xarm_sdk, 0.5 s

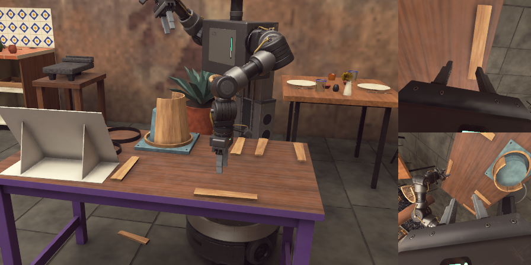R 490 108 1286, 0 47 -88, 0 -88 -47, 36. L 525 542 837, -1 0 -100, 80 60 -1, 54. Base. Camera 1274 1493 1380, -53 -78 -33, -83 56 2
right.set_servo_cartesian([489.8, 107.6, 1285.7, -152.1, 0.1, 0.1])
right.set_gripper_position(279)
left.set_servo_cartesian([524.8, 542.0, 836.9, -179.6, -0.3, 126.6])
left.set_gripper_position(421)
base.move(0.0, 0.0, 0.0)

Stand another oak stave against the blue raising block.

right.set_servo_cartesian([490.2, 107.9, 1285.6, -152.1, 0.0, 0.3])
left.set_servo_cartesian([536.9, 585.1, 808.1, -180.2, -0.3, 136.4])
base.move(-0.1, 0.0, 0.0)
